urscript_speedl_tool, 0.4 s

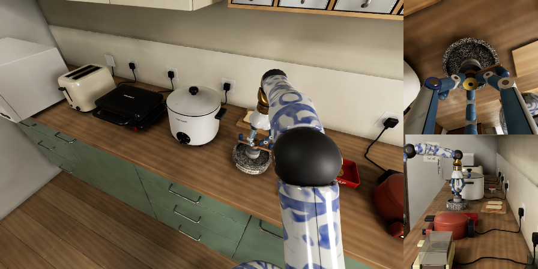R 215 504 499, 0 100 0, 19 0 -98, 23, tips 0 -19 146, 16 9 145, -17 10 146. Base. Camera 628, 0 69 73, 100 0 0

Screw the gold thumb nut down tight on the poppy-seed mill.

speedl(in_tool([0.004, -0.001, -0.007, 0.00, 0.00, -0.12]), a=5)
rq_move(208)
set_thumb([0.000, -0.038, 0.017])
set_index([0.045, 0.015, 0.023])
set_middle([-0.045, 0.033, 0.027])
set_base([0.000, 0.000, 0.000])
